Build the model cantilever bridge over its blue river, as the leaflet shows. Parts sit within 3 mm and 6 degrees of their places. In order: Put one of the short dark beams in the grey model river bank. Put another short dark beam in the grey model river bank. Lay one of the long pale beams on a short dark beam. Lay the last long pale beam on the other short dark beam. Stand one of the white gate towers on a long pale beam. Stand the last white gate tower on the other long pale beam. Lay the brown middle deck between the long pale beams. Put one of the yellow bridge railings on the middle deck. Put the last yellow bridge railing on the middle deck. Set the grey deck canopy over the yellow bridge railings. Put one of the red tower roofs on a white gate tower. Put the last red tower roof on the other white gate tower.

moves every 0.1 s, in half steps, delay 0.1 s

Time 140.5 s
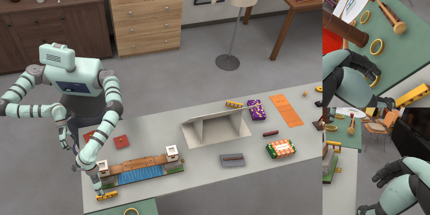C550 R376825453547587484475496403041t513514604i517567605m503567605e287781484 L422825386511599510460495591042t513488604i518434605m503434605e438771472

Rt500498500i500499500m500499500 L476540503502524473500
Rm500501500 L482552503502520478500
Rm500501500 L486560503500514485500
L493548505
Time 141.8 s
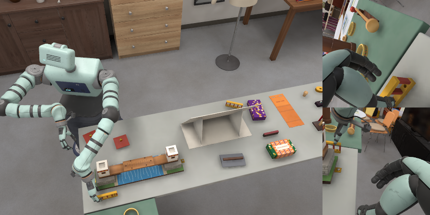C550 R376825453547587484475496403042t513512604i517566605m503567605e287781484 L418844387530595508474500597036t513485604i518436605m503436605e434780470

L500512504t500494500i500506500m500505500
L500506504t500496499i500503499
Lt500501500i500502500m500502500
Lt499500500i500500501m500501500
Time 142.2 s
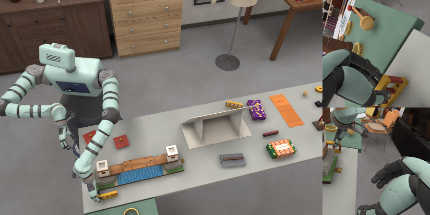C550 R376825453547587484475496403042t513512604i517566605m503567605e287781484 L418848387530595508474500597015t513474604i518447605m503446605e433782470

Lt500495499i500503499m500502499
Lt500499500i500502500m500502500
Lt500498500i500503500m500501500
Lt501494498i500505498m500502499
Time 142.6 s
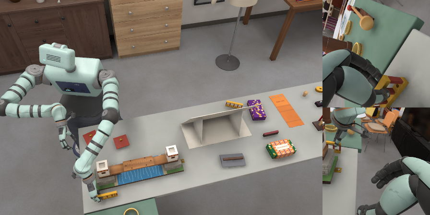C550 R376825453547587484475496403042t513512604i517566605m503567605e287781484 L418848387530595508474500597012t513473604i518449605m503448605e433782470

Lt499501500i500504500m500504500
Lt500494500i500508497m500508496
Lt502485495i500508497m501508496
Lt503482493
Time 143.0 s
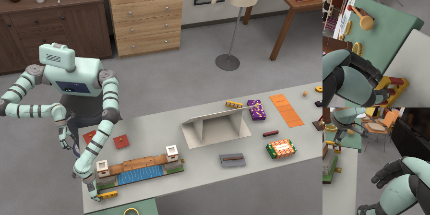C550 R376825453547587484475496403042t513512604i517566605m503567605e287781484 L418848387530595508474500597009t512474605i518452605m503452604e433782470

Li500505498m501504498
Lt501484493i500507498
hold
Lt500486495i499509497
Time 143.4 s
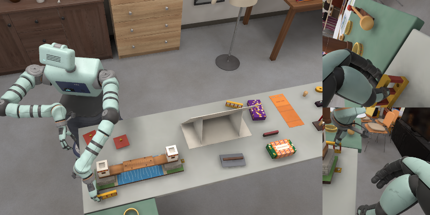C550 R376825453547587484475496403042t513512604i517566605m503567605e287781484 L418848387530595508474500597008t514471603i519450605m504451604e433782470

hold
hold
L499486503
L499474503
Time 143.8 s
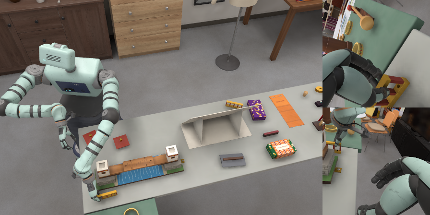C550 R376825453547587484475496403042t513512604i517566605m503567605e287781484 L418847387530595508474500597008t513471603i519451605m504450604e433781470

L500466504
L500464504
L500468504
L500476504
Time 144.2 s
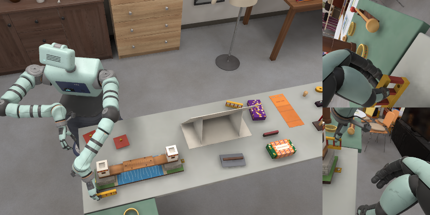C550 R376825453547587484475496403042t513512604i517566605m503567605e287781484 L418842387530595508474500597008t513471603i519451605m504450604e434778470

L499484503
hold
hold
hold
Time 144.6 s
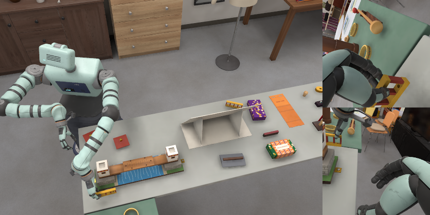C550 R376825453547587484475496403042t513512604i517566605m503567605e287781484 L418839387530595508474500597008t513471603i519451605m504450604e434777470

L507476506
L516452508
L536438515
L557434522499502498500
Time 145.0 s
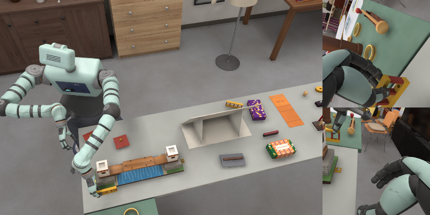C550 R375825453547587484475496403042t513512604i517566605m503567605e287781484 L421833387530595508474500597008t513471603i519451605m504450604e436774471

L570438528
L574446534499502498500
L576456543497502499500
L574462550
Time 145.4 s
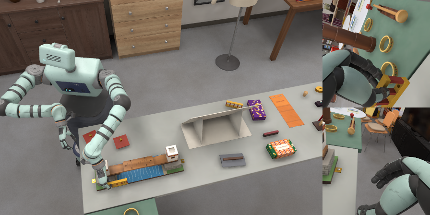C550 R376825453547587484475496403042t513512604i517566605m503567605e287781484 L437820394531595506476502597008t513471603i519451605m504450604e450764478

L571470558499502498500
L568476565
L562484574499502498500
L555492577499502498500
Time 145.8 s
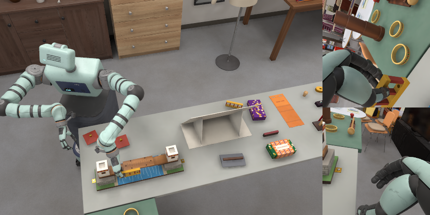C550 R376825453547587484475496403042t513512604i517566605m503567605e287781484 L452815406532595504478504597008t513471603i519451605m504450604e467759491

L541500574499502498500
L527508562
L514514535
L503516512
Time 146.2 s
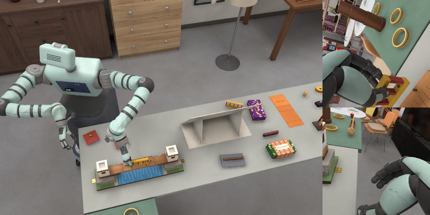C550 R376825453547587484475495403042t513512604i517566605m503567605e286781484 L461817421533595502479505598008t513471603i519451605m504450604e480760506

L497510503
hold
L499496503
hold
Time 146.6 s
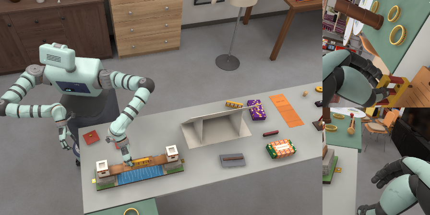C550 R376825453547587484475496403042t513512604i517566605m503567605e286781484 L461819421533594503479504598008t513471603i519451605m504450604e480761505

hold
hold
L496496502
L496496500
hold
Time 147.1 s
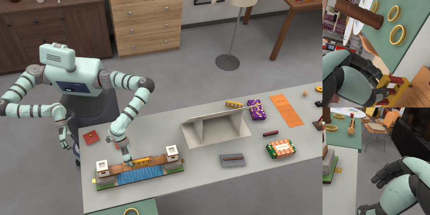C550 R376825453547587484475496403042t513512604i517566605m503567605e286781484 L461819421533594503479504598008t513471603i519451605m504450604e480761505

hold
L499494503
hold
L499498503
L499502503
